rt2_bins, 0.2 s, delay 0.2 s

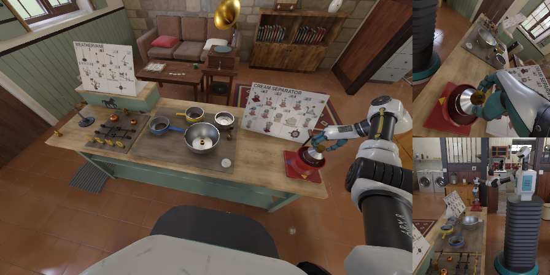R 519 -458 192, 0 0 -100, 21 98 0, 39, tips 15 20 125, 23 73 125, 6 74 125, -10 40 66, -21 39 60. Base. Camera 73 7 733, 61 11 -79, 17 -99 -1

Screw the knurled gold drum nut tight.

0 128 129 128 128 130 130 153 128 128 128 128 128 128 128 128 128 128 128 128 128 128 128 128 128 128
